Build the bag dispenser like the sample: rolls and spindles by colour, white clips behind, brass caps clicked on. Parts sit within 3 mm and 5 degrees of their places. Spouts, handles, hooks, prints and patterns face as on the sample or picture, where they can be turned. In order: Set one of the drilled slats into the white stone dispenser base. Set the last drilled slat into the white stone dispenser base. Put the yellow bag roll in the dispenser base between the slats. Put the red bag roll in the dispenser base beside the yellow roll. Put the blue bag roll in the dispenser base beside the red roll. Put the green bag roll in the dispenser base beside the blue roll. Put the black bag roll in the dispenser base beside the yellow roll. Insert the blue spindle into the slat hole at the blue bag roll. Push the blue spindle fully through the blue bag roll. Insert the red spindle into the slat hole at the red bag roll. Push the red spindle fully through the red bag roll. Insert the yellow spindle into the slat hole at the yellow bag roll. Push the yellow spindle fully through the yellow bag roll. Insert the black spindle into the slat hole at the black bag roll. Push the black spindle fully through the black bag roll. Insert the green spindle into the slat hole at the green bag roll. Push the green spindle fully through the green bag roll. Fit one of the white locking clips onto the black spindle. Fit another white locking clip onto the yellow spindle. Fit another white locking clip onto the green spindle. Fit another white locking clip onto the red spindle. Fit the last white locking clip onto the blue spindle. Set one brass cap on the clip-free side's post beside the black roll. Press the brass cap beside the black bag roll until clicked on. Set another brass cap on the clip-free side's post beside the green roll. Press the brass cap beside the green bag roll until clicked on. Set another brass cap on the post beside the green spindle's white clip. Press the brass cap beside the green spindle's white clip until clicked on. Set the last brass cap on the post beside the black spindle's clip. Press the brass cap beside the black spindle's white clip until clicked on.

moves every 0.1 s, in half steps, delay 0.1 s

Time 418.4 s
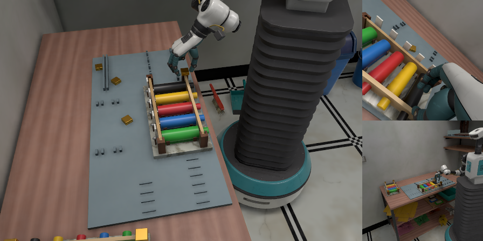C546 R499664466502600498406501467034t515523624i523571625m506571625r490541566l478539559e519643550

hold
hold
hold
hold
hold
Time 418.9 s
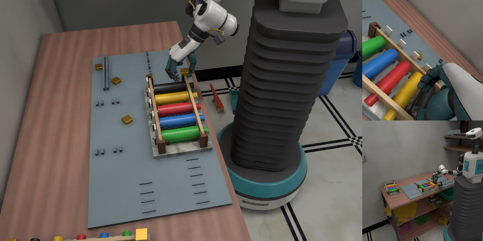C546 R501663463501600498406500465034t515523624i523571625m506571625r490541566l478539559e518643549

hold
hold
hold
hold
hold
